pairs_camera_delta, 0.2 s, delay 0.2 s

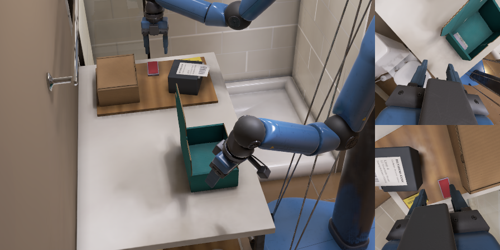R -116 -282 2015, 3 83 55, -100 0 6, 59. L 81 135 1430, -28 53 80, 67 -49 56, 50. Base. Camera 2057, -3 -77 -64

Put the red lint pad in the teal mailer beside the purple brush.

R: position x=-21 y=+0 z=+57 rotation rx=+0.5 ry=-5.0 rz=-3.6 | L: position x=+0 y=+0 z=+0 | base forward=+0 left=+0 turn_left=+0.0
